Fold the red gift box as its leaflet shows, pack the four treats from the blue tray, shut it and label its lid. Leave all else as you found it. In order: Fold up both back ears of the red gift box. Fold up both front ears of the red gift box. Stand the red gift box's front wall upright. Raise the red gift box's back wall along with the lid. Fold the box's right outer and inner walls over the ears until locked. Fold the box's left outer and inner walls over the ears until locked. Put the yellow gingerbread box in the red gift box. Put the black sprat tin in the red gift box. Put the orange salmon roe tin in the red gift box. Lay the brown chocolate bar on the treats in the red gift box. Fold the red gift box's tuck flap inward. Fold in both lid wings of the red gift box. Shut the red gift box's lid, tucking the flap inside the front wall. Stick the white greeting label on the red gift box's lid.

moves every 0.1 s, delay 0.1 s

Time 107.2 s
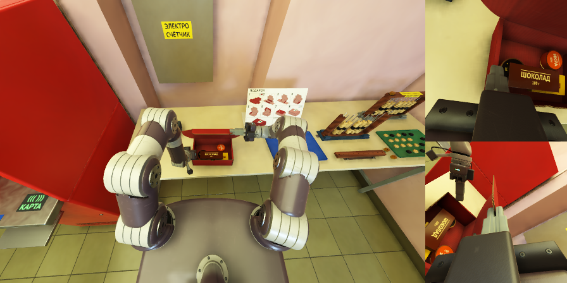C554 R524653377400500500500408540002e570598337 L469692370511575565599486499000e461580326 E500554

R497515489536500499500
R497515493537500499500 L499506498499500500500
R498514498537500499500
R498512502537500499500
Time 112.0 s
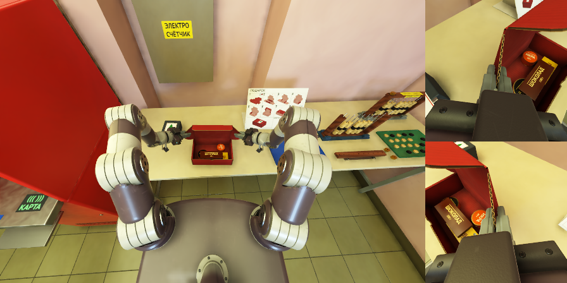C554 R536673389436549559563489577007e567581329 L465672389563549560564511424007e435581329 E500554

R490501494500534505500 L511501494499466496500
R490501495500534504500 L510501494499466496500
R490501496500535504500e447500497 L510501495499466496500
R490501496499535504500e443501497 L509501496499466496500
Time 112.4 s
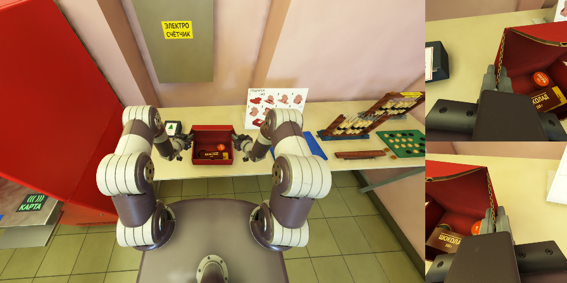C554 R533673387471545584593495535007e552579325 L468672388529546584594504466007e450578326 E500554

R491501498499533504500e445501494 L509501497499467496500
R492501498500531504500e451502492 L509500498499469496500
R493500499500525504500e463502493 L507500498500476497500
R495500499500517503500e476501496 L505500498500484498500
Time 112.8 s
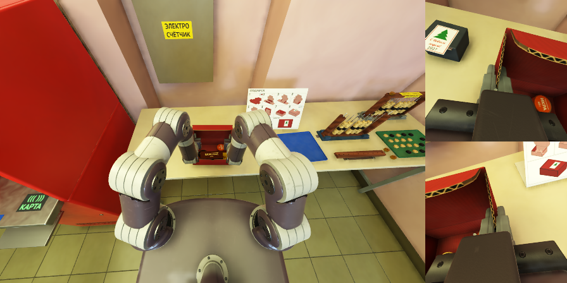C554 R529674386509545589599501490007e530580323 L472673387490545589599499512007e472578324 E500554

R498500499500509501500e488501498 L503500499500491498500
R501500499500501500516 L501500499500499500516
R504499499499487498500 L497499499499513502500
R507497499499474496520 L493497499499526504522
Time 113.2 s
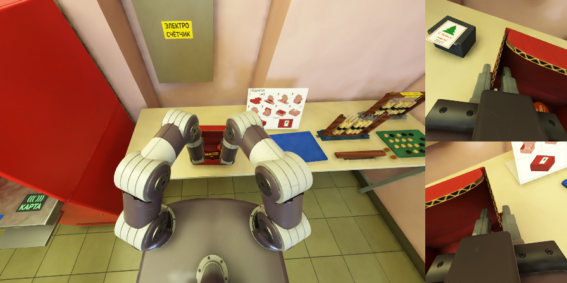C554 R529674386516545588598502481023e524580322 L472673387484545588598498519023e478579322 E500554

R510496496500465495500 L490496496500535504500
R512494492500463495508 L488494492500537504508
R517491486500462495500 L484490487500538504500
R522486481500463495505 L478485482500537505505
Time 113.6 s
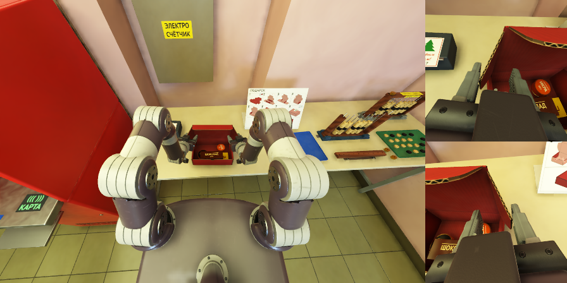C554 R533672384476546585596495529051e544578323 L468671385523547585596504472051e458577324 E500554

R528482477501470493500 L472482478501530507500
R531482478502477489503 L469482479502523510504
R528489494505480481500 L472489494505520518500
R523498511508481473505 L477497511508519527504
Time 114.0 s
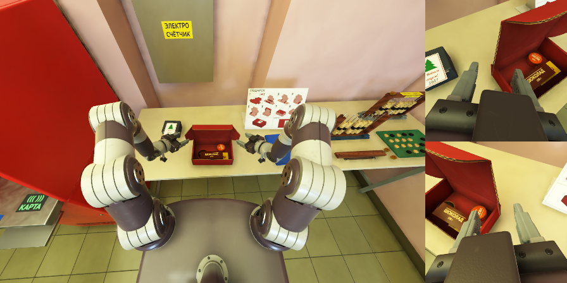C554 R544666377451550571575483564059e566571319 L457665377549550571576516437060e436570319 E500554

R514502521510482469500 L486502521510519531500
R506503522510482468504 L494503523511518531504
R500501520509483469500 L499502520510517530500
R499500518509485471500 L501501517509516528500
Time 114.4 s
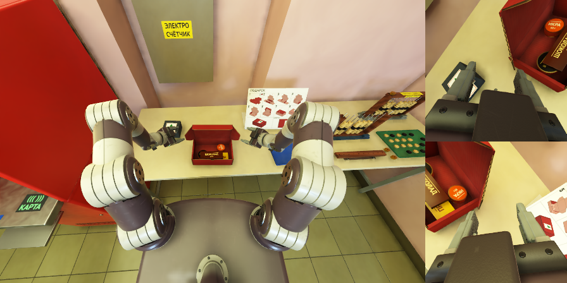C554 R549667385456561566540447575068e567569318 L452666386543561567541552425068e435568318 E500554

R498499514508488477500 L501500513508513523500
R499500509505491484500 L501500509506509516500
R499500504503495492500 L501499505503505509500
R500500501501498497503 L501499501501501503503
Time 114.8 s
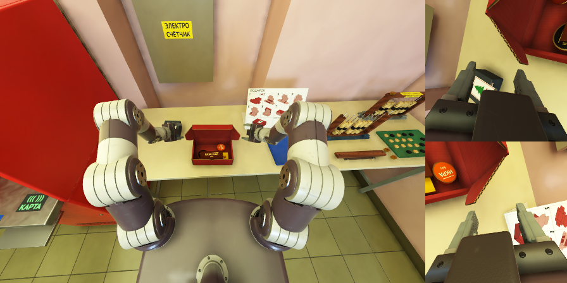C554 R548667391464566566510433573068e562568319 L452667391536566566510567427068e440568319 E500554

L500499499
hold
L500499499500500500500
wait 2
R492498506 L508499505
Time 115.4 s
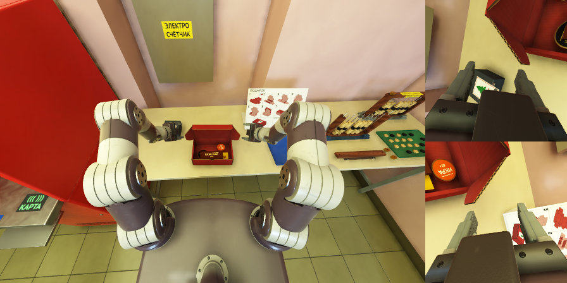C554 R548667391464566566508432573071e562569319 L453666392535566566509568427071e441568319 E500554

R485496512500500501500 L516498510
R479497510500497501500 L522498508500504500500
R477498504500492500500 L523498502500509500500
R478499499500487499500 L521499497500514501500
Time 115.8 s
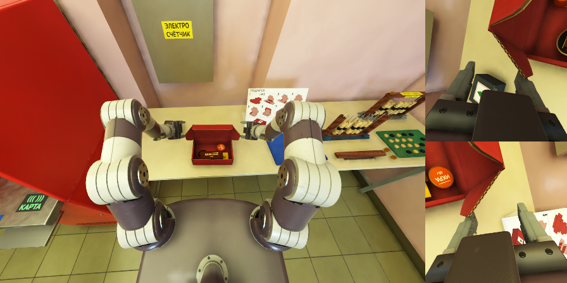C554 R543667394463566565508432573071e559569320 L458666395536567565508567427071e444569321 E500554

R481498497500483499500 L519499496500517501500
R483499496500481499500 L517499497500519501500
R484500496500481499500 L516499496500519500503
R484500495501483499503 L516500494501516500503
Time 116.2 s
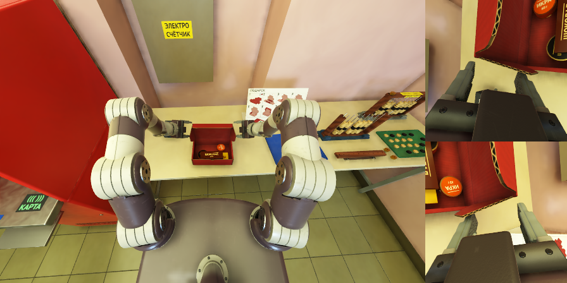C554 R535667394451567555490433573071e558570324 L466666394549568555490567427071e444569324 E500554

R484500493502487500492 L515501492502512500491
R489504487505492500500 L510504486505507500500
R495508481509496500493 L504509480509504500493
R500512477512497500500 L501513477512503500500
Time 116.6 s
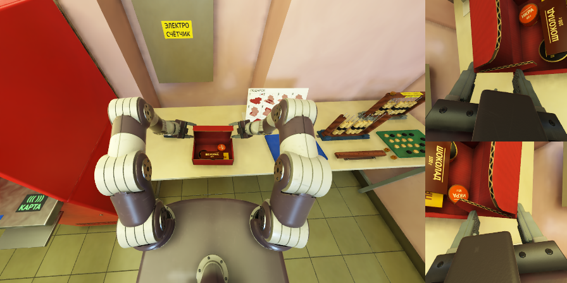C554 R529668391442566547475431568063e558571325 L472667391558566547476569432063e444571325 E500554

R501515478512497500493 L500515478513503501494
R501518481512496499500 L500517481513504501500
R500520482513496498495 L500520482513504502494
R500521484513496498500 L500521484513504502500
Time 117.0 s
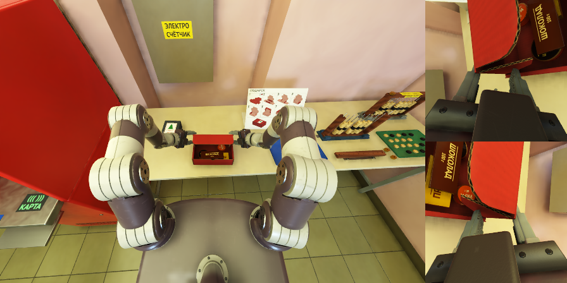C554 R529674383439558554471421553050e560577324 L472673383560558555472580447050e442576324 E500554

R501521485513495498500 L499521485513504502500
R503519488512496499500 L498520488512504502500
R505516491510497499500 L497517491510504501512
R512508495506499499500 L499514496
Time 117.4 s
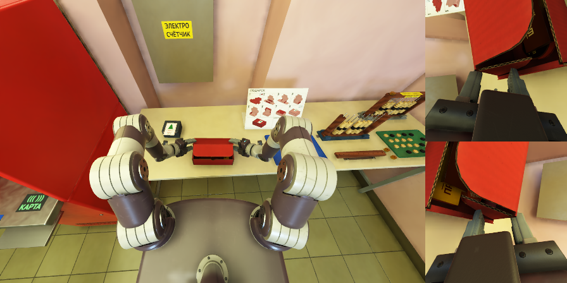C554 R530682377437549560466413536045e563587324 L471682377562549561467587464045e440587324 E500554

R519498496502501499509 L501511500502500500500
R519485492498507499500 L502506500
R513475487495513499507 L501503499500500501500
R504470483494516498500
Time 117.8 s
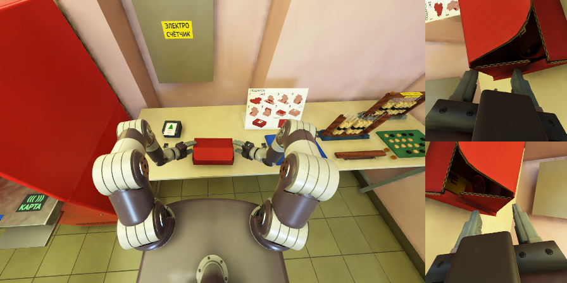C554 R536682374439548564466412533055e567587322 L471686376563546562466589469057e438592325 E500554

R497469481493517498503
R493470481493517498500
R489473482494517498500
R480480484494517499500e464471476 Le501501499
